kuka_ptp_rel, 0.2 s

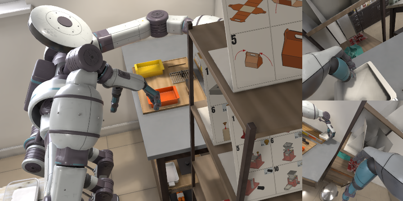R joints 130 82 -37 137 -73 110 -124, 383 -342 1305, 0 0 -100, 100 0 0, 119, tips 21 -14 152, 30 130 154, 6 130 155. L joints 120 25 -91 61 125 -68 -53, 877 22 982, -10 -6 -99, -11 99 -4, 0, tips 20 -50 153, 32 -67 154, 9 -66 155. Torso joints 398. Base. Camera 447 -1139 2038, -1 74 -67, 99 -8 -10

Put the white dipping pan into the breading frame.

R: PTP_REL {A1 -0.05, A2 0.06, A3 -0.02, A4 -0.02, A5 -0.03, A6 -0.06, A7 -0.08}
L: PTP_REL {A1 -0.11, A2 0.00, A3 0.02, A4 -0.03, A5 -0.06, A6 0.02, A7 -0.06}
